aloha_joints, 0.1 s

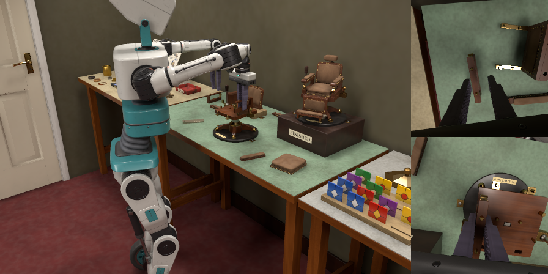R joints 107 7 -104 78 -71 81 43, 481 13 156, 0 1 -100, -42 91 1, 15. L joints 82 67 -81 61 86 -89 22, 482 576 88, 0 0 -100, 49 -87 0, 33. Torso joints 392. Base. Camera -2 -1633 753, 17 90 -40, 98 -20 -4
[1.425, 1.176, -1.414, 1.062, 1.507, -1.560, 0.392, 0.26, 1.860, 0.116, -1.823, 1.354, -1.240, 1.420, 0.743, 0.12, 0.392, 0.000, 0.000, 0.000]

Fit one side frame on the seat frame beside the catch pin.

[1.425, 1.177, -1.414, 1.062, 1.507, -1.560, 0.392, 0.26, 1.858, 0.110, -1.830, 1.357, -1.247, 1.415, 0.758, 0.00, 0.392, 0.000, 0.000, 0.000]
